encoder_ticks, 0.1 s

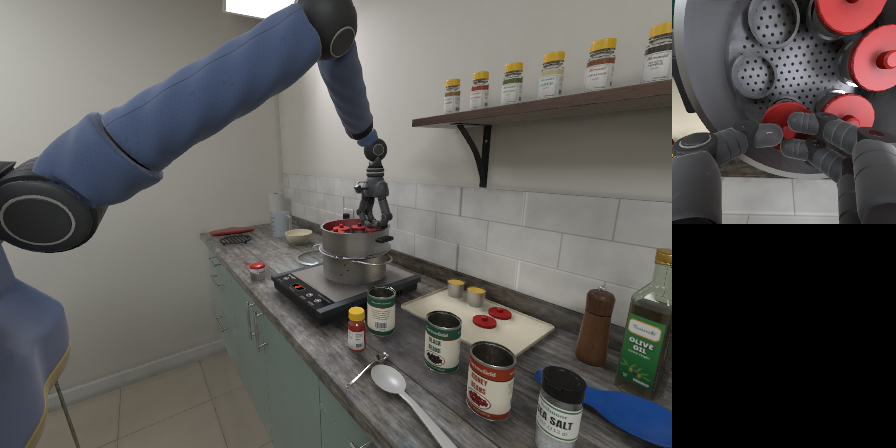R joints 17 127 -51 88 -61 36 67, 311 -1002 224, 0 0 -100, 99 14 0, 1, tips 0 -13 158, 15 13 159, -15 7 159. Torso joints 702. Base. Camera -575 -478 468, 90 -38 -22, -40 -92 -3
2245,3491,1468,3049,1352,2456,2813,1,0,-13,158,15,13,159,-15,7,159,702,0,0,2048

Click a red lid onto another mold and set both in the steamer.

2248,3490,1465,3050,1353,2454,2813,0,0,-9,156,15,9,157,-15,5,158,702,0,0,2048
